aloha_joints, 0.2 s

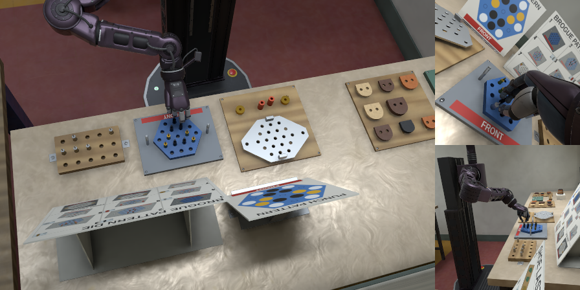R joints 63 69 -91 138 21 -72 85, 411 -201 866, 9 0 -100, 99 -4 9, 9, tips 12 29 104, 21 50 105, 5 51 106, -9 36 47, -19 35 43. Torso joints 645. Base. Camera 964 -362 1908, -38 20 -90, 29 95 9
[1.097, 1.205, -1.591, 2.407, 0.359, -1.252, 1.483, 0.11, 0.012, 0.029, 0.104, 0.021, 0.050, 0.105, 0.005, 0.051, 0.106, -0.009, 0.036, 0.047, -0.019, 0.035, 0.043, 0.645, 0.000, 0.000, 0.000]

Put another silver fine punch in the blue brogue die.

[1.145, 1.328, -1.546, 2.416, 0.468, -1.190, 1.412, 0.20, 0.012, 0.025, 0.104, 0.020, 0.054, 0.105, 0.005, 0.055, 0.106, -0.009, 0.035, 0.050, -0.018, 0.034, 0.046, 0.645, 0.000, 0.000, 0.000]
